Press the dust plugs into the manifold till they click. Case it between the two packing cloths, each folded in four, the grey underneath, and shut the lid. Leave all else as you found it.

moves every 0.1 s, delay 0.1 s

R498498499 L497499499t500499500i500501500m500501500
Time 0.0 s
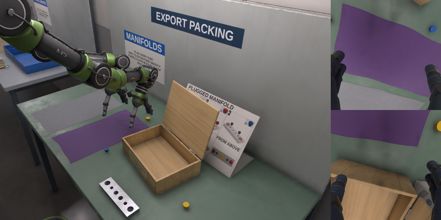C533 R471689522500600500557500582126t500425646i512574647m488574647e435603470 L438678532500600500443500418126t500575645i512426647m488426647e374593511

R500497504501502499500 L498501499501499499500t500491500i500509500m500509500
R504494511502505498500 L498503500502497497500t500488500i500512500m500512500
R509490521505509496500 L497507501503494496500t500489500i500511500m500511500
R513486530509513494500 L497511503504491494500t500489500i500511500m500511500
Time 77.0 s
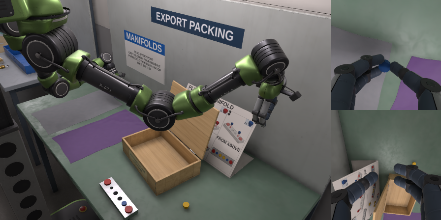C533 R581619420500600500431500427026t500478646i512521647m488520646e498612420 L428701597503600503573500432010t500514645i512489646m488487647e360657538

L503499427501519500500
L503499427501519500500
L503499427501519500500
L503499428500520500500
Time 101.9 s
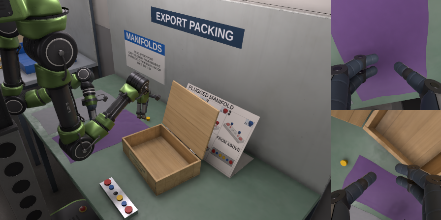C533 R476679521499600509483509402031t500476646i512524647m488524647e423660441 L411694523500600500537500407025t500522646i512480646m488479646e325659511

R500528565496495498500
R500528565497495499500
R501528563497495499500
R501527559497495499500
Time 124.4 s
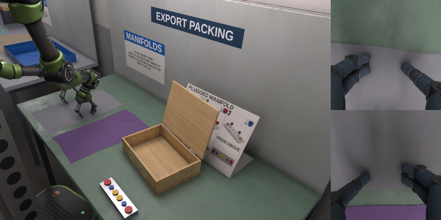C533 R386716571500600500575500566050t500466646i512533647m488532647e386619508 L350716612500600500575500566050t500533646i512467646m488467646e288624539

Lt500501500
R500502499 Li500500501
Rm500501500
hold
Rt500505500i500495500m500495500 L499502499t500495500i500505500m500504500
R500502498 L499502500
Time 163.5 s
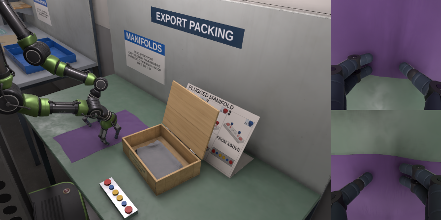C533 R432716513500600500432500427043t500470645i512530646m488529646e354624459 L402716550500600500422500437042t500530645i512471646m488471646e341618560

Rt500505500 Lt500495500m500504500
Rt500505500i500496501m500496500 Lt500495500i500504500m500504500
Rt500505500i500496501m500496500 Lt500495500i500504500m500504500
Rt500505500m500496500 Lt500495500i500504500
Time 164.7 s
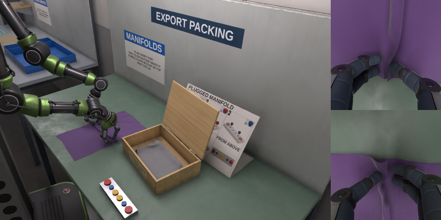C533 R432716513500600500432501427013t500486646i512517646m488515647e354624459 L403716550500600500422500437011t500513645i512486647m488485646e341618560

Rt500505500i500496500m500495500 Lt500496500i500505500m500504500
Rt500505500i500496501m500495500 Lt500496500i500505500m500504500
Rt500505500i500496501m500494500 Lt500496500i500504500m500504500
Rt500505500i500495500m500494500 Lt500496500i500505500
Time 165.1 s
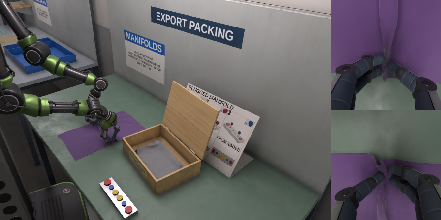C533 R432716513500600501432501427004t500490646i512513647m488511647e354624459 L403716550500600500422500437002t500509645i512490647m488489646e341618560

Rt500506500i500495500m500494500 Lt500498500i500505500m500504500
Rt500501499i500494500m500493499 Lt500501500i500505500
Rm500497499 L498503500i500501500m500505500
Ri500494500 Lm500505500
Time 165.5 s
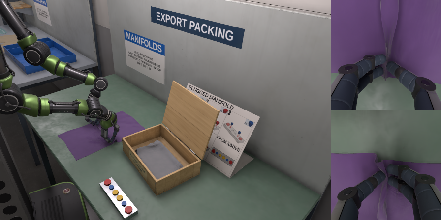C533 R432716513500600501432501427002t500490646i512508647m488508648e354624459 L403716550500600500422500437002t500510646i512492647m488491647e341618560

R498500499i500494500 L497499500m500505500
R498495499t500505498i500497499m500496498 L497494500m500505500
R498486499t500514494i500491495m500489495 L497485500m500506500
R498477499t500522489i500485492m500483492 L498477500i500502499m500504499
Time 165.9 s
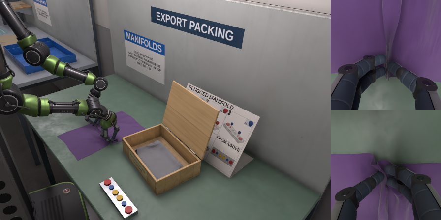C533 R432715513500600500432500427000t500490646i512505647m488507647e353624458 L403714550500600500422500437001t500511646i512491647m488495648e340618560

R498478500t500524487i500483491m500481491 L498479499t500490496i500508497m500507496
L498487500t500482491i500515493m500513493
Rt500523487 Lt500475486i500520490m500518489
Lm500519490
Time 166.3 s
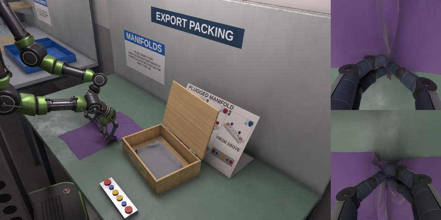C533 R432709513500600500432500427000t500491645i512505646m488506646e351623457 L402709549500600500422500437000t500510645i512493647m488495647e336619560

hold
hold
R502486501 L501486501501500498500
R504472503 L503472504502499496500
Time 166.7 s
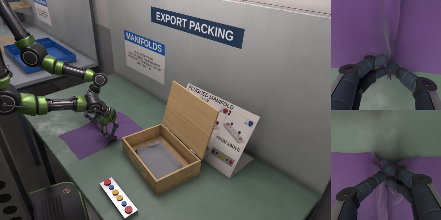C533 R432709513500600500432500427000t500491645i512505646m488506646e351623457 L403709550500600500422500437000t500510645i512493647m488495647e337619560

R510458509500498500500 L508458509504497491500
R516450514500497500500 L513451514506495487500t500477487
R521446518500496500500 L518447517507494484500
R524444520499496500500 L521445519508494482500
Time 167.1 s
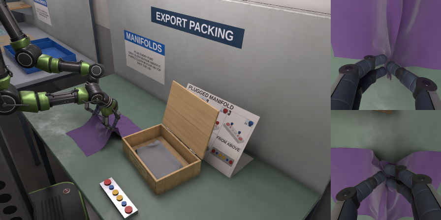C533 R437694517500600501434500425000t500491645i512505646m488506646e353624458 L407693553513599506426514434000t500510645i512493647m488495647e328622560

R525443521499496500500 L522445520508494481500
R525443521500495500500 L522445520508494480500i500518491
R524444520500495500500 L522446520508494480500
R524445519500495500500 L520447519507494481500
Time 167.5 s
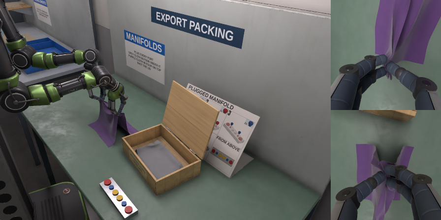C533 R445676524500600500438500422000t500491645i512505646m488506646e361624464 L416675560534593516436535431000t500509645i512494646m488496647e322623560

R522449518500496500500 L518451518506495482500
R519455516500497500500 L516457516505496484500
R516462513500497500500 L514464513505496486500
R512471510 L510473510504497489500t500478488
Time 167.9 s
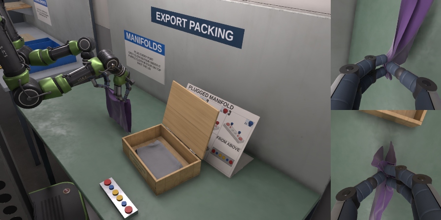C533 R451662528500600500441500419000t500491645i512505646m488506646e368623468 L422662565548585522447549431000t500509645i512494646m488496647e320623561

R504489503 L503491503501498494500
R495509495 L494510496498500500500
R485527488 L485528489496502505500
R479539482500501499500 L479539484495503509500
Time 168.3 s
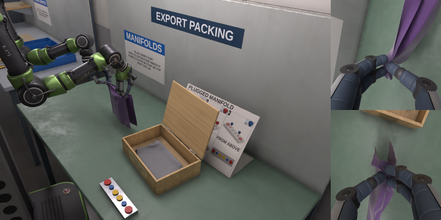C533 R452659529499600500442500418000t500491645i512505646m488506646e372622470 L423659566553582524451552430000t500509645i512495646m488496647e318623560

R475544479500502499500 L475544480495504511500
R473546477500504499500 L473546478495505513500
R472545476500505500500 L471546477496506514500
R471545475499506500500 L470546477496507514500
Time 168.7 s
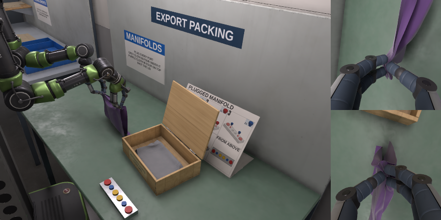C533 R443675522500600501439500421000t500491645i512505646m488506646e359624462 L414675559542589517441541430000t500509645i512495646m488496647e315624560

R470545475499506500500 L470545476496508514500
R470545474500506500500 L469545476496508515500
R469543473500505500500 L468543475495507515500
R467541472500504499500 L467541474495506514500
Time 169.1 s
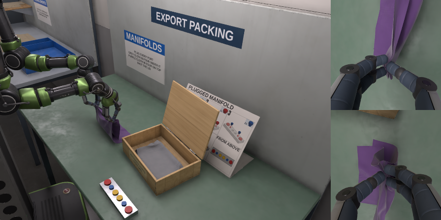C533 R434690514499600500434500425000t500491645i512505646m488506646e349623456 L404689551528595510430528434000t500509645i512495646m488496647e315624560

R466539471500503499500 L465539472495505513500
R464536470 L463537471496504513500
R463534469500502500500 L462535470496502512500
R463532469 L461533470496501512500
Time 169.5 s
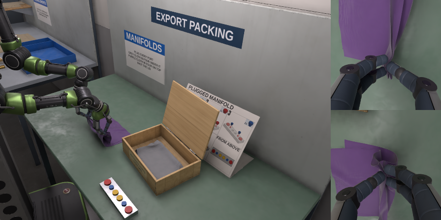C533 R424701506500600501432500426000t500491645i512505646m488506646e341622452 L395700543517598505424516437000t500509645i512495646m488496647e315624559

R465530470 L463531472496501511500
R467527473 L466528474497501510500
R472523477 L471524478497501509500
R478518481 L476519483498500507500
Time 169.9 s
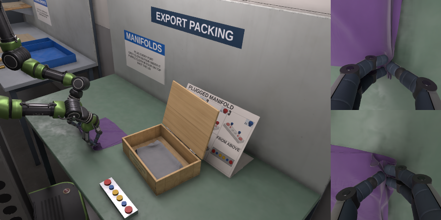C533 R411711496499600501432500427000t500491645i512505646m488506646e330619447 L383711533504600502423504437000t500509645i512495646m488496647e315624559

R486512487 L483512489498500505500
hold
hold
hold
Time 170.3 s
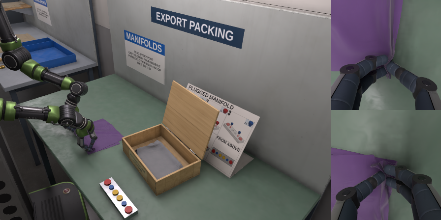C533 R408714493499600501432500427000t500491645i512505646m488506646e328618447 L379713530501600500423500437000t500509645i512495646m488496647e315624558

hold
R499500499m500483491 Lm500518491
R498499498t500515491i500490494m500489494 L496501499t500485492i500509495m500511494
R497499497t500501497i500503498m500502498 L494500497t500499498i500497499m500497498
R495499495t500491500i500512500m500511500 L491500496t500509501i500488501m500488500
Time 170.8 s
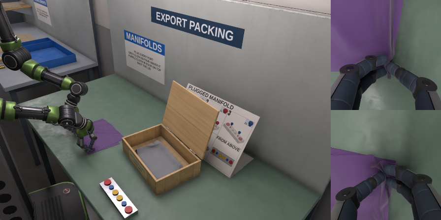C533 R408714493499600501432500427000t500491645i512506646m488506646e328618447 L379714530500600500423500437000t500509645i512495646m488495647e315624558

R492500493t500489501i500513501m500513501 L489500493t500511501i500487501m500486500
R488500491t500489502m500512502 L487500491t500510502i500489501m500487501
R486499489t500495501i500505501m500505501 L486499489t500504500i500495500m500494500
R485496489t500499500i500501500 L486497489t500501500i500499500m500499500
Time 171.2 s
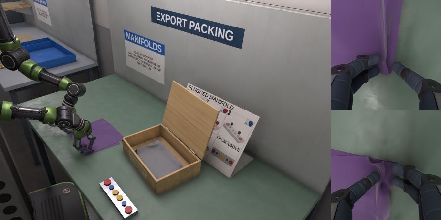C533 R405714491500600500432500427020t500481646i512518646m488518646e325617446 L375714528500600500423500437020t500519646i512482647m488482646e313624559

R487490490 L487490490
R490481492 L489482492
R492471493 L492471493
R493465495 L493466495
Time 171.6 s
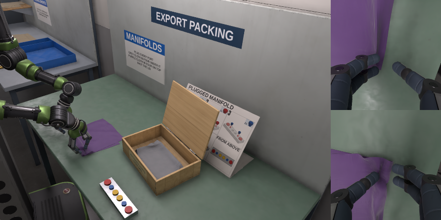C533 R401709488500600501432500427021t500480645i512518646m488518647e318613445 L371708524500600500422500437021t500519645i512482647m488482646e307624560

R495472497 L495472497
hold
hold
hold
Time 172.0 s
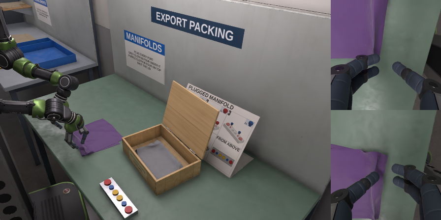C533 R400702487500600500432500427021t500480645i512518646m488518647e315611444 L370701524500600500422500437021t500519645i512482647m488482646e305624561

hold
hold
hold
R505507509499505500500t500494500i500506500m500506500
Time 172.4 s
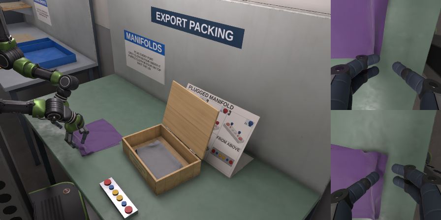C533 R400702487500600500432500427021t500480645i512518646m488518647e315611444 L370701524500600500422500437021t500519645i512482647m488482646e305624561

R509515518499509500500
R512525521500510499500m500505500
R510530518500509499500m500502500
R507530511
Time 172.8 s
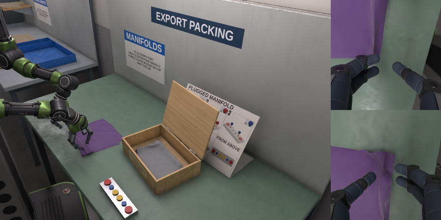C533 R403707491500600500425500433032t500475645i512523646m488524647e321614441 L370701524500600500422500437021t500519645i512482647m488482646e305624561

R503526506
R500517502
R499509500
R499503500
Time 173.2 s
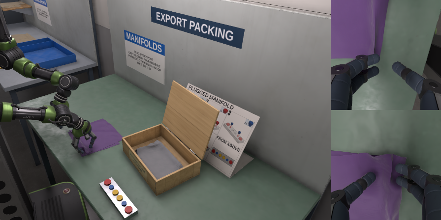C533 R404715494500600499423500436032t500475645i512524647m488524647e328617442 L370701524500600500422500437021t500519645i512482647m488482646e305624561

hold
hold
Rt500504500i500496500m500496500
R499500501t500505500i500495500m500495500
Rt500505500m500495500
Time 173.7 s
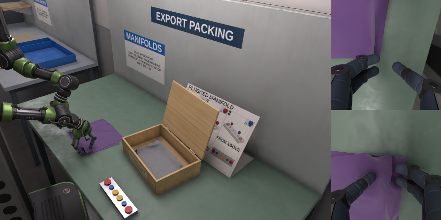C533 R404716494500600500423500436027t500477645i512521646m488521647e328617442 L370701524500600500422500437021t500519645i512482647m488482646e305624561

Rt500505500i500495500m500495500
Rt500505500i500495500m500495500
R499499500t500505500i500495500m500495500
Rt500505500i500495500m500495500
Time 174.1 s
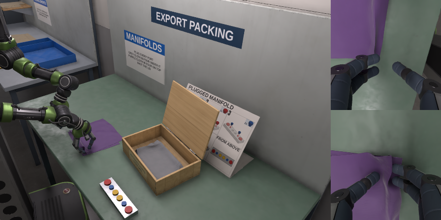C533 R404716494500600500423500436017t500482646i512517647m488517647e328617442 L370701524500600500422500437021t500519645i512482647m488482646e305624561

Rt500505500i500495500m500495500
Rt500505500i500495500m500495500
Rt500505500i500495500m500495500
Rt500505500i500495500m500494500
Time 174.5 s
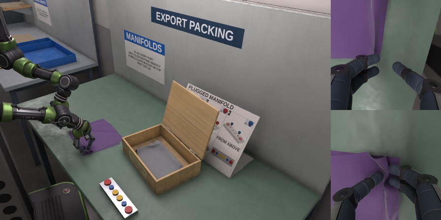C533 R404716494500600500423500436005t500489646i512511647m488511647e328617442 L370701524500600500422500437021t500519645i512482647m488482646e305624561

Rt500505500i500495500m500494500
Rt500505500i500495500m500494500
Rt500506499i500494499m500493499
Rt500502499i500493499m500493499
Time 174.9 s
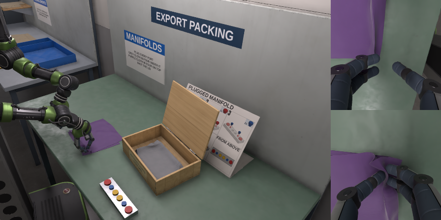C533 R404715494500600500423500436000t500491647i512508648m488507648e328617442 L370701524500600500422500437021t500519645i512482647m488482646e305624561

Ri500492499
Rt500508496i500494497m500493497
Rt500518492i500488494m500487494
Rt500526486i500482490m500481490
Rt500527485i500480489m500480489
hold
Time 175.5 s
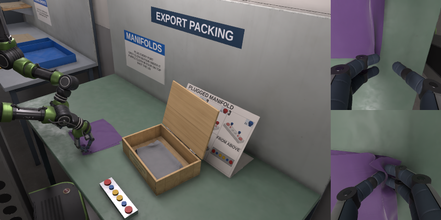C533 R404715494500600500423500436000t500492646i512506647m488505648e328617442 L370701524500600500422500437021t500519645i512482647m488482646e305624561

R499498500
R499494500
R497489498
R495485496
R494488495
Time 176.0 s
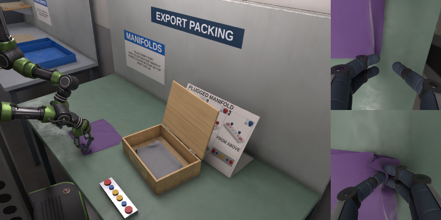C533 R403713493500600500423500436000t500492646i512506647m488504648e327616441 L370701524500600500422500437021t500519645i512482647m488482646e305624561

R496492497
hold
hold
hold
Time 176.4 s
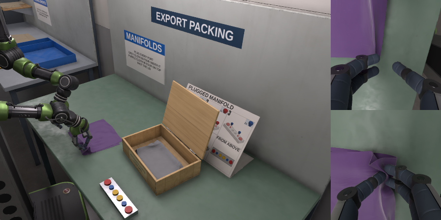C533 R402711492500600500423500436000t500492646i512506647m488504648e324615440 L370701524500600500422500437021t500519645i512482647m488482646e305624561

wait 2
R496500496500498500500
R493499492500496500500
R490501489500495500500
R490502489500494500500
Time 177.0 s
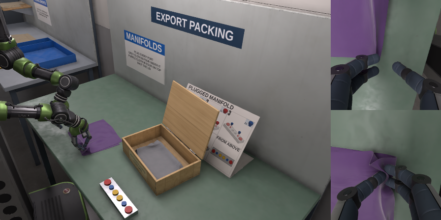C533 R401711491500600500425500434000t500492646i512506647m488504648e322614440 L370701524500600500422500437021t500519645i512482647m488482646e305624561

R490506490500494500500
R491507492500494500500
R494506495
hold
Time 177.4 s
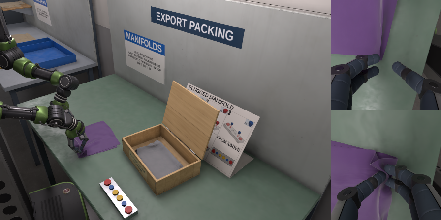C533 R398712488500600499429500430000t500492646i512506647m488504648e319613442 L370701524500600500422500437021t500519645i512482647m488482646e305624561

hold
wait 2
Rt500525486i500481490m500481489
R499499499t500517490i500488493m500488492
R497499498t500501497i500502497m500503497
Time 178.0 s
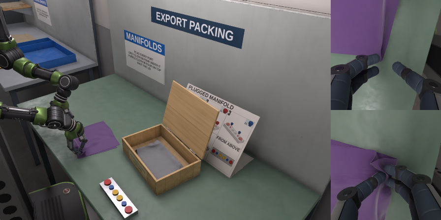C533 R398713487500600499430500428000t500492646i512506647m488504647e319613442 L370701524500600500422500437021t500519645i512482647m488482646e305624561

R495499496t500490499i500511499m500512499
R494499495t500488501i500512500m500513500
R493498494t500488501i500511501m500512501
R492497493t500495501i500505501m500506501
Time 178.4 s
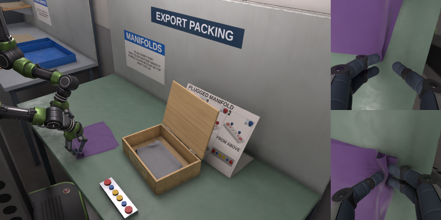C533 R396713486500600500430500429015t500483645i512516646m488515646e317612442 L370701524500600500422500437021t500519645i512482647m488482646e305624561

R491495493i500501500m500502500
R491490493500498500500
R492483493500496500500
R493472494500495500500
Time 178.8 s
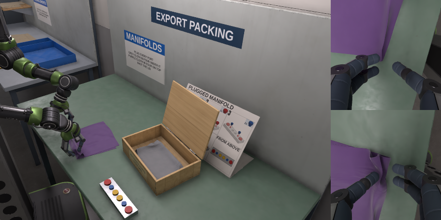C533 R394711484500600500431500428021t500480646i512519647m488518646e312610443 L370701524500600500422500437021t500519645i512482647m488482646e305624561

R495466496500494500500
R496473498
R499484499
hold
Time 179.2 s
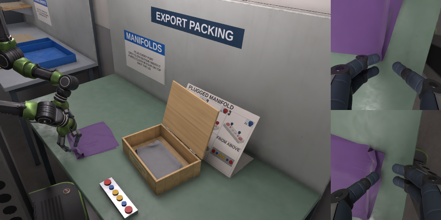C533 R392701483500600500435500424021t500480646i512519646m488518646e307607444 L370701524500600500422500437021t500519645i512482647m488482646e305624561

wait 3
R499500500
hold
R499501500
hold
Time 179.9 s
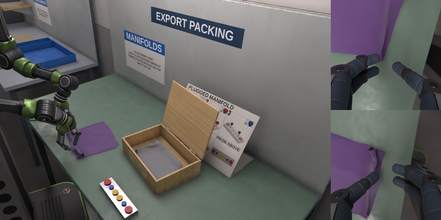C533 R392701482500600500435500424021t500480646i512519646m488518646e307607445 L370701524500600500422500437021t500519645i512482647m488482646e305624561

hold
hold
R504492500498500504500t500496500i500504500m500505500
R511486500495500507500t500487500i500513500m500513500
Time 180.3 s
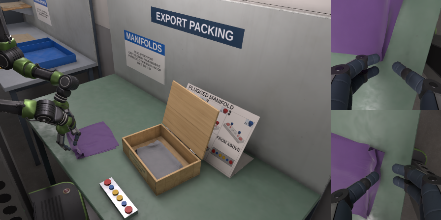C533 R392700482499600499435499424022t500480646i512519646m488519646e307607445 L370701524500600500422500437021t500519645i512482647m488482646e305624561

R528487497490501509500t500479500i500521500m500521500
R543494494485502510500t500478500i500523500m500522500
R555501486483502509500i500516500m500516500
R559503479483502508500
